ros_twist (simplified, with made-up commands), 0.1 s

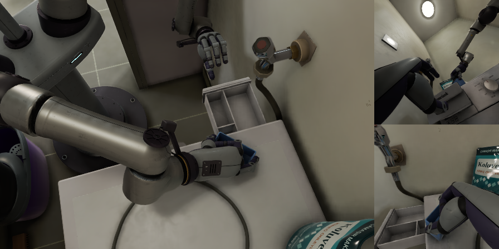R 694 147 893, -19 62 -76, 87 47 16, 1, tips 16 12 139, 22 31 83, 5 27 83, -18 118 134. L 505 319 808, 80 -58 -12, -10 8 -99, 69, tips 17 -9 136, 26 -94 138, 6 -95 138, -16 -95 134. Camera 766 -64 1538, -26 25 -93, 74 67 -2

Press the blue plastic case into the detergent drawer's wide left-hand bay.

right_twist: {linear: {x: 0.006, y: 0.002, z: 0.085}, angular: {x: 0.00, y: 0.00, z: 0.00}}
right_gripper: {position: 0.000}
right_thumb: {thumb_x: 0.000, thumb_y: 0.000, thumb_z: 0.000}
right_index: {index_x: 0.000, index_y: 0.000, index_z: 0.000}
right_middle: {middle_x: 0.000, middle_y: 0.000, middle_z: 0.000}
right_ring: {ring_x: 0.000, ring_y: 0.000, ring_z: 0.000}
left_twist: {linear: {x: 0.000, y: 0.000, z: 0.000}, angular: {x: 0.00, y: 0.00, z: 0.00}}
left_gripper: {position: 0.069}
left_thumb: {thumb_x: 0.000, thumb_y: 0.000, thumb_z: 0.000}
left_index: {index_x: 0.000, index_y: 0.000, index_z: 0.000}
left_middle: {middle_x: 0.000, middle_y: 0.000, middle_z: 0.000}
left_ring: {ring_x: 0.000, ring_y: 0.000, ring_z: 0.000}
